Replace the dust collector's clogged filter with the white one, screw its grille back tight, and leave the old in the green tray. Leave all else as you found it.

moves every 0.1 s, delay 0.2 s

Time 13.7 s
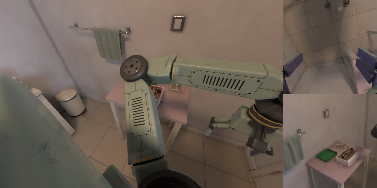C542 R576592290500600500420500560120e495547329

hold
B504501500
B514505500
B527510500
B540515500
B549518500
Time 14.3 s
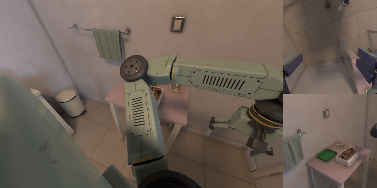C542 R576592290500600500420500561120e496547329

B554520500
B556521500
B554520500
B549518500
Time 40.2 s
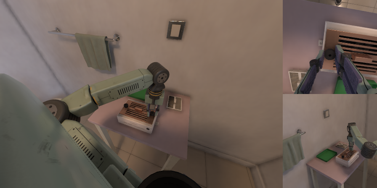C542 R514614338500600500401500510025e436565295

R499499500500442500500
R499499500500441500500
R499499500500441500500e503476492
R499499500500441500500
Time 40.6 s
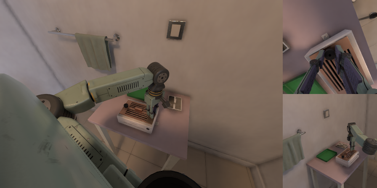C542 R514614338500600500430500428025e436557292

R499499500500442500500e501492497
R499499499500440501500e501496499
R499499499500441501500e500502501
R499499499500442500500
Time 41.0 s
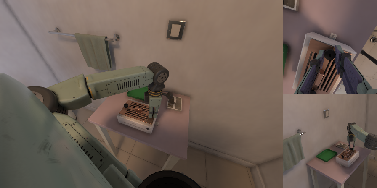C542 R514614338501600500523500403025e437549290

R499498499500442500500e500499499
R499498499500441500500e501499500
R499498499500441500500e500502501
R499498499500441500500e501498500
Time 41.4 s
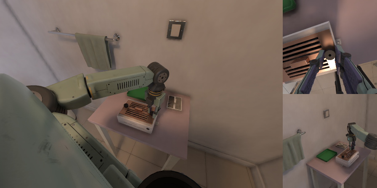C542 R514613338501600501585500447025e437549290

R500498499500441500500e501502502
R500498499500441500500e501500501
R500498499500441500500e500502501
R500498499500440500500e501498500
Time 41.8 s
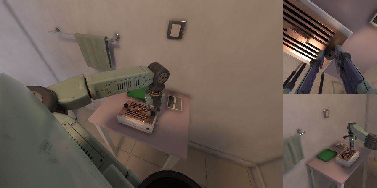C542 R514613338500600501595500532025e437549290

R500498499500440500500e501497500
R500498500500444499500e500500500
R500498500500456499500
R500498500500471500500
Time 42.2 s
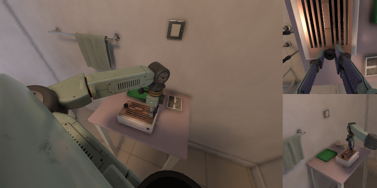C542 R514613338499600500524500597025e438549290

R500498500500485500500
hold
hold
R500498500500509500507
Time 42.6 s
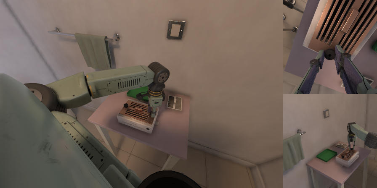C542 R514613338500600500487500599025e438547289

R500498500500520500500e498510503
R500499500500537500500
R500500500500551500500
R500501499500558501500
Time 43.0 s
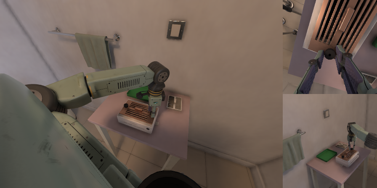C542 R514613338500600500501500600032e438549290

R500501499500559501500
R500500500500559500500e498523507
R500500501500560500500
R500501500500558500500
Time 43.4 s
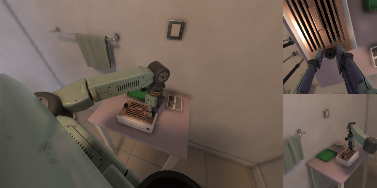C542 R514613338500600500574500568033e436557292

R500501500500559501500
R500500500500559501500e500501501
R500500500500559500500
R500500500500559500500e499501499
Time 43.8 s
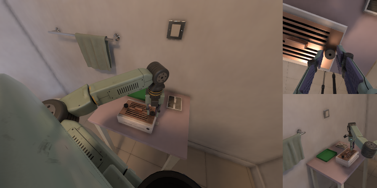C542 R514613338500600500596500473033e436565295

R500500500500559500500e500495498
R500500500500559501500
R500500500500559500500e501501501
R500501500500559500500e500498499
